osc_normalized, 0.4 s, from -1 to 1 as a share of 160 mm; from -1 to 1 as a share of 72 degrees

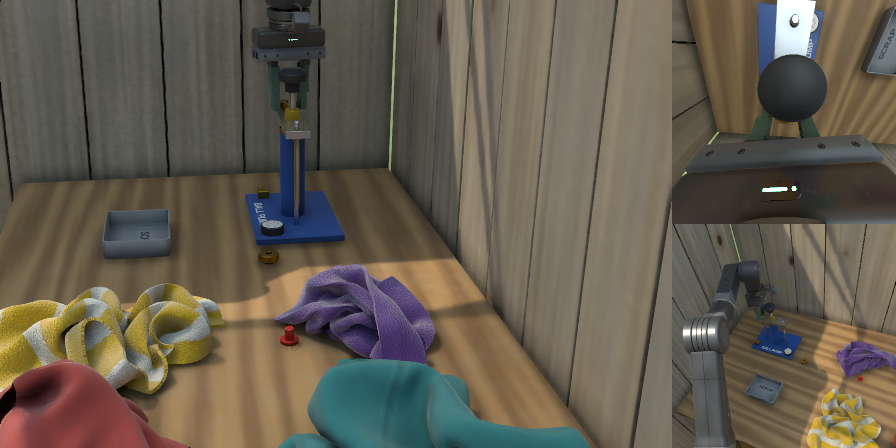R 716 218 190, 0 0 -100, -98 -20 0, 34. Base. Camera 549 -1298 575, 15 92 -37, 99 -16 2

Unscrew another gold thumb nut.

[0.001, -0.001, -0.001, -0.002, 0.002, -0.627, 0.38, 0.000, 0.000, 0.000]
